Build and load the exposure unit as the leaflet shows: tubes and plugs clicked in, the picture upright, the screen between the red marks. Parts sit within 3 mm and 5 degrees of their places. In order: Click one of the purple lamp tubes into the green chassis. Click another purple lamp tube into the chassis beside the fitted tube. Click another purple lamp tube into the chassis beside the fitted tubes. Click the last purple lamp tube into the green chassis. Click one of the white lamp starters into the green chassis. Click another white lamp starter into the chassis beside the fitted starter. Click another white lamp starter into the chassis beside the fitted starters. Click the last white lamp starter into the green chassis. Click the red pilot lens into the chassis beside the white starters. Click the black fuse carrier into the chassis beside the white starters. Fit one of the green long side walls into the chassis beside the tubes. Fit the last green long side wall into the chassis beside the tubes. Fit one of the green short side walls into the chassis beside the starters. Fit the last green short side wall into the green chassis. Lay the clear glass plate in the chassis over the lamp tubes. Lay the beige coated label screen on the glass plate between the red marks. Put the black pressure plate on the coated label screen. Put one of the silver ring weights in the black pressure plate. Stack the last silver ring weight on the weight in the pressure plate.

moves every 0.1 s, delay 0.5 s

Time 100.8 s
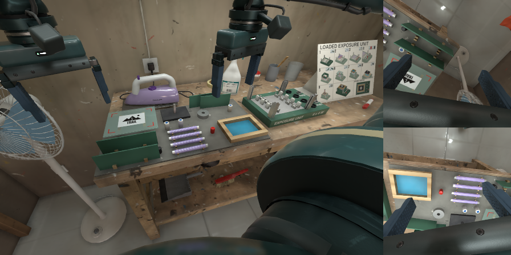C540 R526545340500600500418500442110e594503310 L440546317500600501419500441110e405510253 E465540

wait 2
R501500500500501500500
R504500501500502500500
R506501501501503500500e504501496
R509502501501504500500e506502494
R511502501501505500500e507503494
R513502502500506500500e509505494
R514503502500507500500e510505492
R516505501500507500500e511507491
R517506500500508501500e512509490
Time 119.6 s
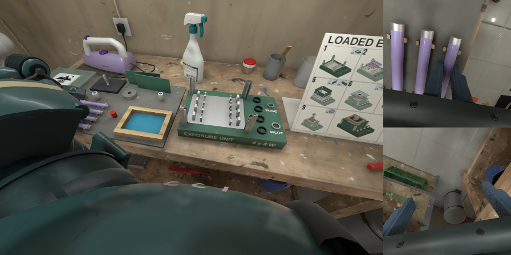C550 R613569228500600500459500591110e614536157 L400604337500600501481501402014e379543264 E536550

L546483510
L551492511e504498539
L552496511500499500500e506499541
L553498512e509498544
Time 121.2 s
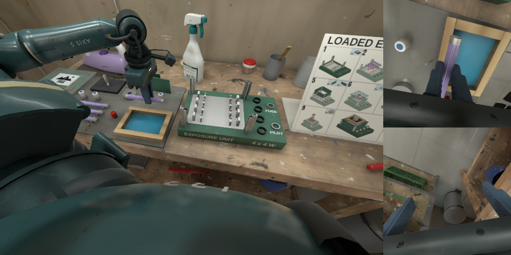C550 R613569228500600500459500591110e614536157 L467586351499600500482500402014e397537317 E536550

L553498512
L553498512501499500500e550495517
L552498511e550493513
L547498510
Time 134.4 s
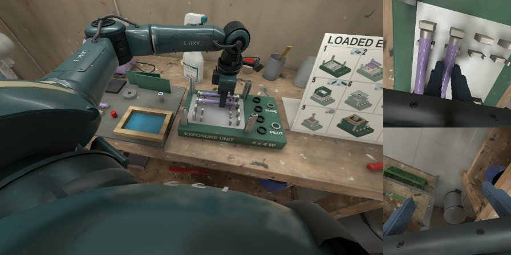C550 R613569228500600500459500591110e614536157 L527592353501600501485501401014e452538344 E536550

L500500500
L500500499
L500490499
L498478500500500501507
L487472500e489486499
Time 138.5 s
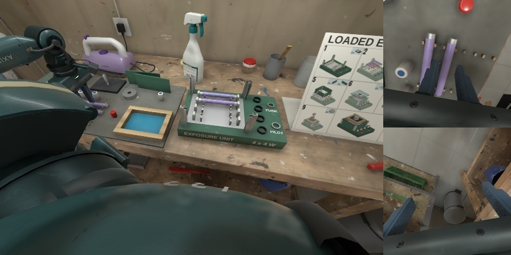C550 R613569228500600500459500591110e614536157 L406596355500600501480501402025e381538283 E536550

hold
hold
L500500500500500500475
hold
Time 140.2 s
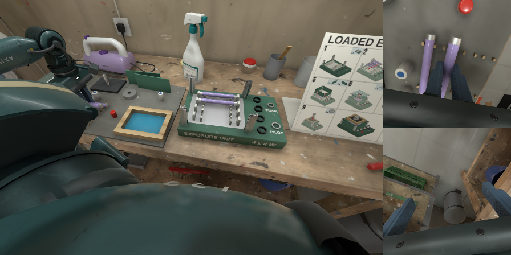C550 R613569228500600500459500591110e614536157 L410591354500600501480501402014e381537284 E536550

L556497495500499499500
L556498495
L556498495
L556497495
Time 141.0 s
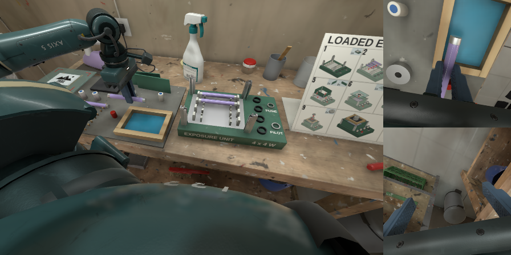C550 R613569228500600500459500591110e614536157 L455585350500600501482501402014e392537309 E536550

L556498495
L556497496500499500500
L555498495
L555497495500499499500
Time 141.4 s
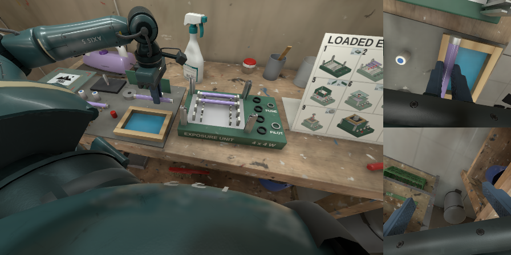C550 R613569228500600500459500591110e614536157 L475584348500600500483500402014e402537322 E536550

L555498495
L551500495
L543503496
L528508498
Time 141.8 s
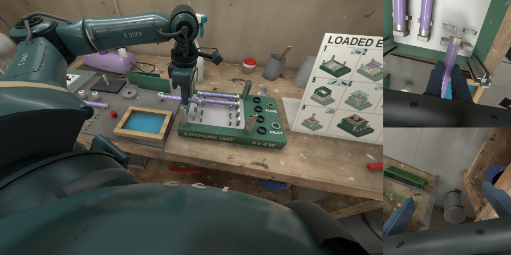C550 R613569228500600500459500591110e614536157 L501583346500600500484500401014e427535339 E536550

L513511499e512500501
L504510500
L501505500
hold
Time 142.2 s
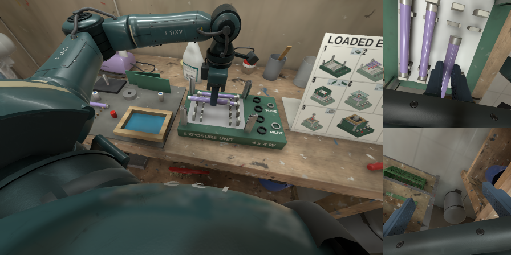C550 R613569228500600500459500591110e614536157 L522583344500600500484500401014e447535344 E536550

hold
hold
L499505501
L499509501500499500500
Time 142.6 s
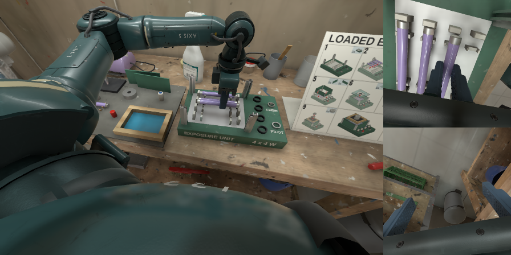C550 R613568228500600500459500591110e614536157 L526586344501600500484500401014e450535344 E536550

L500511500
L500510500
L500511500
L500513500
L500514500
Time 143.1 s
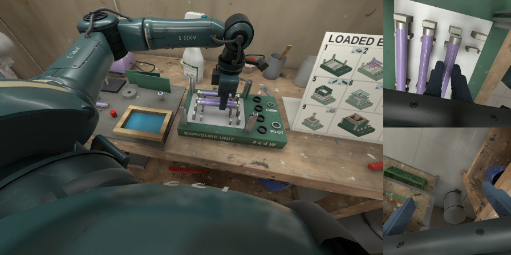C550 R613568228500600500459500591110e614536157 L526588344501600500485500401014e450536344 E536550

L500517500
L500518500
L500517500
L500511500
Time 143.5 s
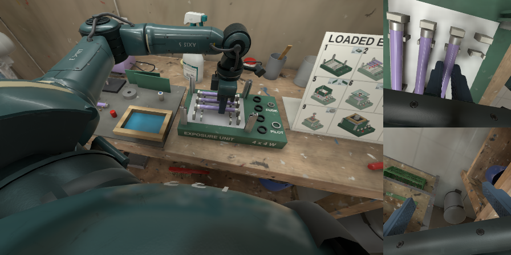C550 R613568228500600500459500591110e614536157 L526591344501600500485500401014e450537344 E536550

L500505500
L500501500
L500497500
hold
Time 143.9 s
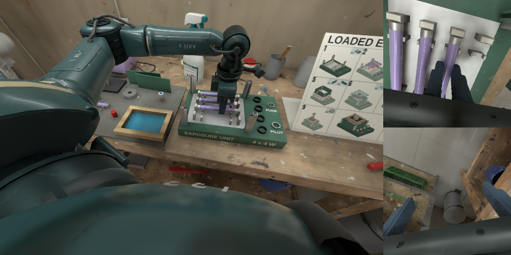C550 R613569228500600500459500591110e614536158 L526592345501600501485501401014e450538345 E536550

hold
hold
L500498500500500501511
L500500500
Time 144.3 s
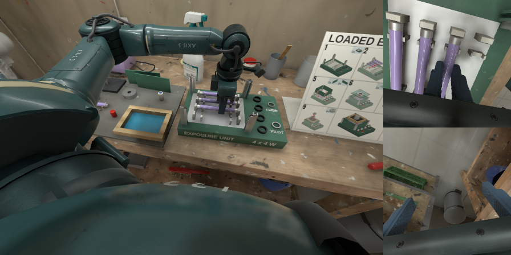C550 R613568228500600500459500591110e614536157 L526591344501600500485500401014e450537344 E536550

hold
L500500500
L500489500
L497477500500500500507
L484472502
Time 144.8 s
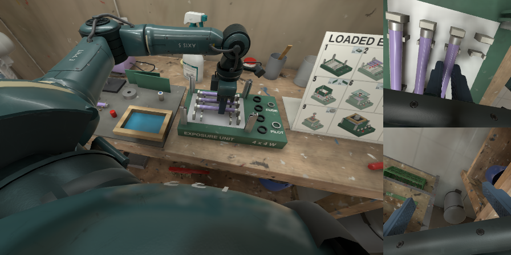C550 R613568228500600500459500591110e614536157 L526591344501600500485500401020e450537344 E536550

L469476505500501500500
L455488508
L448500509
L444507509
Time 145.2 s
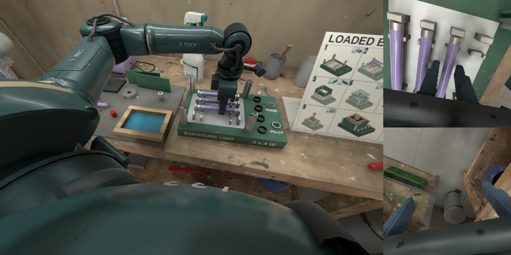C550 R613568228500600500459500591110e614536157 L526588344500600500485500401030e450535344 E536550

L443508509e448503479
L443507509500501500500e451501475
L444507509
L444508509500501501500
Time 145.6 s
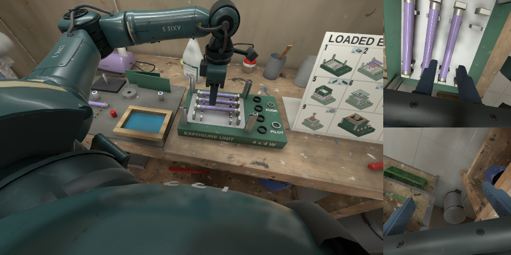C550 R613568228500600500459500591110e614536157 L512580346501600500484500401032e434534341 E536550

L444507509
L444506509
L444507509500501500500
L444507510
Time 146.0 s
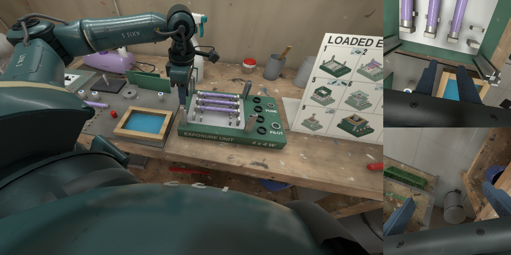C550 R613569228500600500459500591110e614536157 L491584350501600500484501401032e417536334 E536550

L444507510
L444507509e479501468
L444507509500501501500e482502470
L444506510e486501475
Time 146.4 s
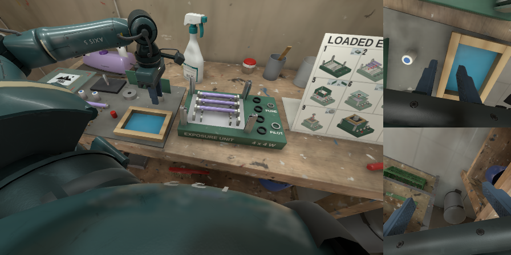C550 R613569228500600500459500591110e614536157 L468587353500600501483501402032e400537320 E536550

L445506510e489500477
L448507509e491500481
L454506507500501500500e494501485
L466504505
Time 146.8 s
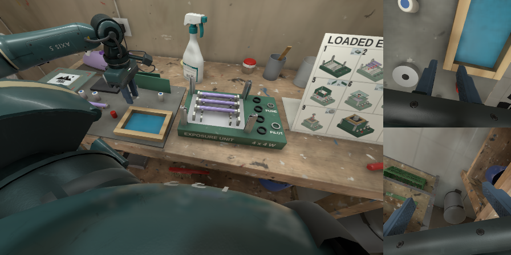C550 R613569228500600500459500591110e614536157 L441590358500600500482501402032e388537302 E536550

L478503504
L488502502
L494501501
L497500500
